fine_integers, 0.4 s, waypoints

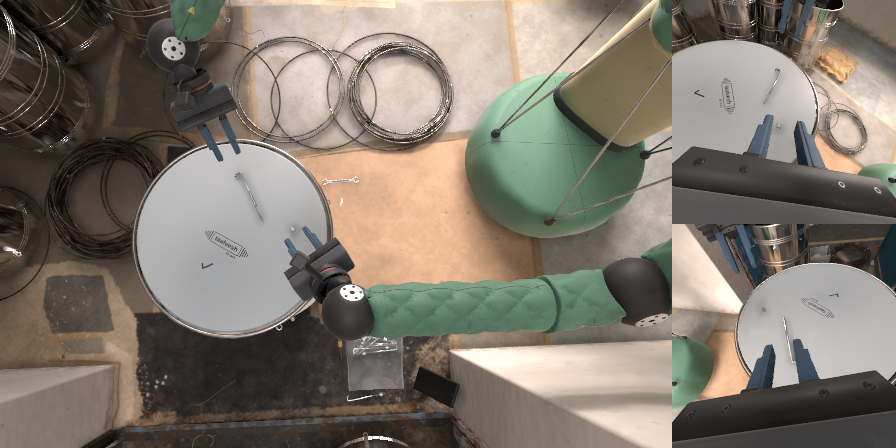R 764 -573 680, 30 71 -64, 92 -39 0, 26. L 795 -346 681, -17 -75 -64, -98 22 0, 30. Camera 827 -228 1534, -12 -10 -99, -68 74 1
76369,-57301,68031,-20729,-13766,-9665,2624,79532,-34627,68059,14784,-18489,6872,3036

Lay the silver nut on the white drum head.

done
